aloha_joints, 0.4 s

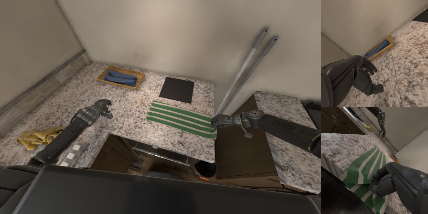R joints 58 67 -96 83 146 -44 -104, 446 -300 935, 7 19 -98, 21 96 20, 4, tips 13 33 103, 18 50 105, 3 51 105, -11 50 102, -23 52 92. L joints -13 49 -3 119 10 -52 47, 473 361 998, 28 6 -96, -94 -20 -29, 34, tips 12 -16 104, 18 -63 105, 3 -63 105, -11 -63 102, -23 -65 92. Torso joints 883. Base. Head 6 54. Camera 125 7 1543, 58 6 -81, 10 -100 0
[-0.235, 0.856, -0.054, 2.077, 0.173, -0.906, 0.823, 0.43, 0.012, -0.016, 0.104, 0.018, -0.063, 0.105, 0.003, -0.063, 0.105, -0.011, -0.063, 0.102, -0.023, -0.065, 0.092, 1.018, 1.169, -1.667, 1.448, 2.541, -0.760, -1.821, 0.06, 0.013, 0.033, 0.103, 0.018, 0.050, 0.105, 0.003, 0.051, 0.105, -0.011, 0.050, 0.102, -0.023, 0.052, 0.092, 0.883, 0.000, 0.000, 0.000, 0.100, 0.948]

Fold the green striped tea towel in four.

[-0.235, 0.856, -0.054, 2.078, 0.172, -0.906, 0.823, 0.43, 0.012, -0.017, 0.104, 0.018, -0.063, 0.105, 0.003, -0.063, 0.105, -0.011, -0.063, 0.102, -0.023, -0.065, 0.092, 0.886, 1.240, -1.559, 1.480, 2.707, -0.710, -2.059, 0.32, 0.013, 0.020, 0.104, 0.018, 0.058, 0.105, 0.003, 0.058, 0.105, -0.010, 0.058, 0.102, -0.023, 0.060, 0.092, 0.882, 0.000, 0.000, 0.000, 0.100, 0.948]
